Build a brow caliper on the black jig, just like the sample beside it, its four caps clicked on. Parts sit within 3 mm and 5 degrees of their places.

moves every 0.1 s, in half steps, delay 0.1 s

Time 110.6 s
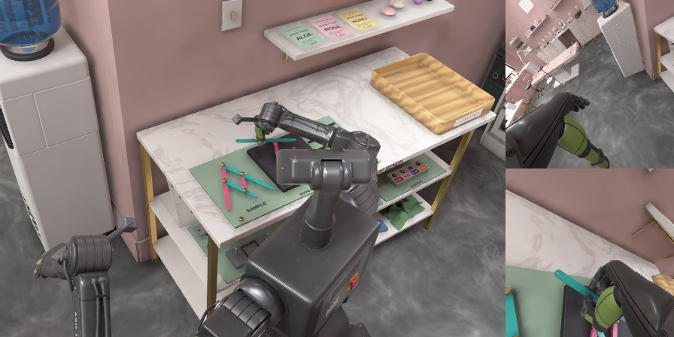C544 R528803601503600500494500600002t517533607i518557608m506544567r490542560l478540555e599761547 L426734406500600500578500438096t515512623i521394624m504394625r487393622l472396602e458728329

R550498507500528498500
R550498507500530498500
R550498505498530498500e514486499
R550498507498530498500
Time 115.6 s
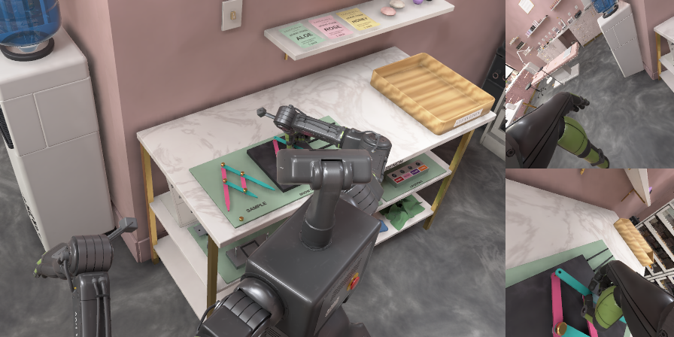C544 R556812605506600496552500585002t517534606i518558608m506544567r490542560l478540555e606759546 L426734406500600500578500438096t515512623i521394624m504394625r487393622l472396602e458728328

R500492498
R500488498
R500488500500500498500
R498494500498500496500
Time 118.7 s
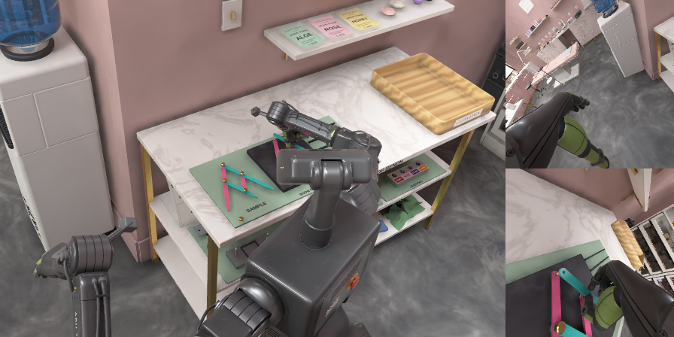C544 R556810605518598489554500584002t517534607i519557608m506544565r490542558l478541553e599762547 L426734406500600500578500438096t515512623i521394624m504394625r487393622l472396602e458728328

R502508498t500505498
R500508498l500500499
R500508500i500498499
R500506500t500501502i499498502m500500509r500498508l501498507
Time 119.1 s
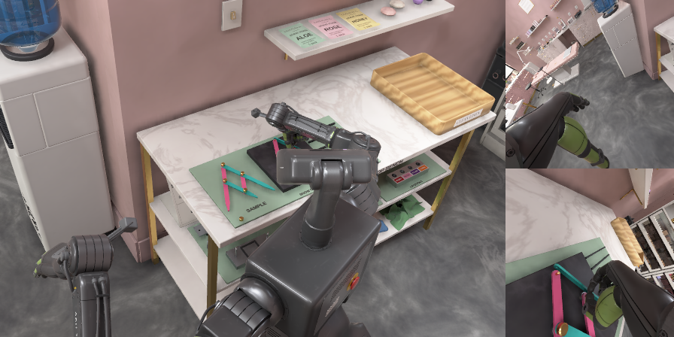C544 R557812605518598489555500584000t517538605i520552606m506544565r490542558l478541552e599763547 L426734406500600500578500438096t515512623i521394624m504394625r487393622l472396602e458728328

Rt500502502
R500500498t500503501i500499501
R500498500t500504500m500500503l500500502
Rt501501499i501497498m500500501
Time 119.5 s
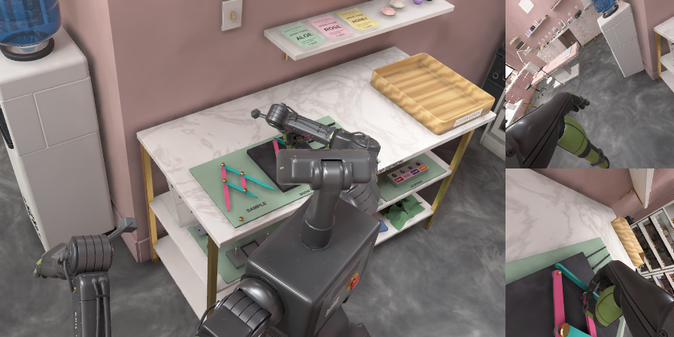C544 R556813605518598489555500584000t517540606i519552608m506544574r490540566l479539559e599763547 L426734405500600500578500438096t515512623i521394624m504394625r487393622l472396602e458728328

Rt501501499m500500498r500500498l500501498
R500492498502500502500m500500497r500500497
R502476498504498504500m500500497l501500497
R504462498505494510500m500500497r500500497l500500498
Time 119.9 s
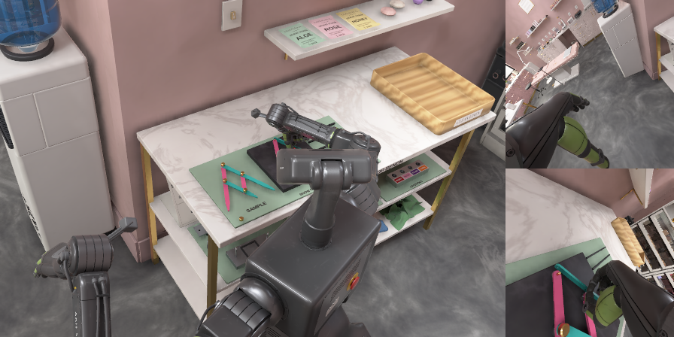C544 R556812605517598490554500584000t518540606i520551608m506544572r490541564l479540558e599763547 L426734406500600500578500438096t515512623i521394624m504394625r487393622l472396602e458728328

R504458498511488519500m500500497r500501498l500501498
R504462496512486523500r500501498
R504468496511490521500
R502478498507492515500
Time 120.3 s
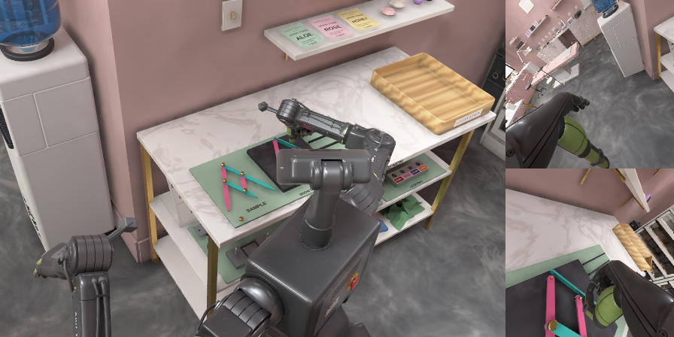C544 R557803605503600499547500588000t518540606i520551608m506544569r490541561l478540555e610755545 L426734406500600500578500438096t515512623i521394624m504394625r487393622l472396602e458728328

hold
R500496500
hold
hold
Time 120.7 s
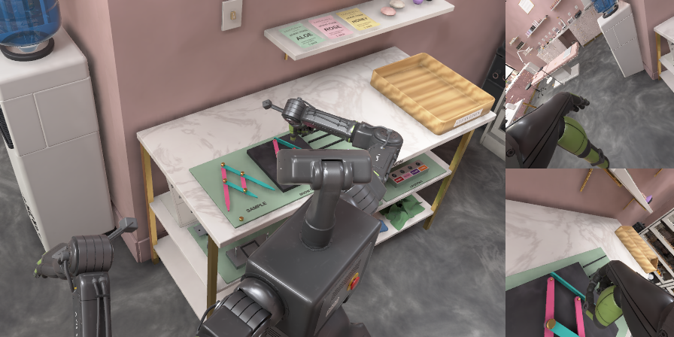C544 R557802605500600500545500589000t518540606i520551608m506544569r490541561l478540555e612753544 L426734406500600500578500438096t515512623i521394624m504394625r487393622l472396602e458728328

B500498500
B499490500
B498478500
B497466500
